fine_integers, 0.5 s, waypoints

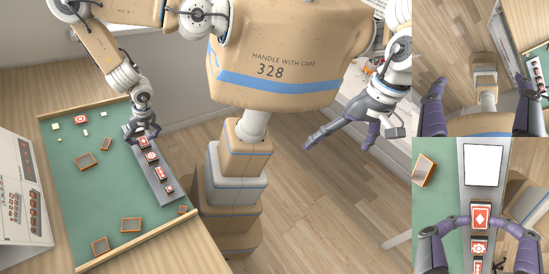R 67 -425 56, 0 0 -100, -44 90 0, 31, tips 0 -24 130, 0 23 130. L 345 36 386, 0 0 -100, 0 -100 0, 126, tips 0 75 146, 0 -74 147. Base. Camera 670 -359 767, -66 17 -74, 10 98 15
6744,-42475,5575,-7083,30587,-41,3064,0,-2441,12980,0,2283,13025,34521,3644,38573,-31394,-4,38,12610,0,7455,14602,0,-7402,14656,0,0,0

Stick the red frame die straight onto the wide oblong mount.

6701,-42494,6206,-7082,30583,-39,1973,0,-1841,12980,0,1783,13025,34514,3666,38573,-31391,-4,43,12610,0,7455,14602,0,-7402,14656,4,4,0
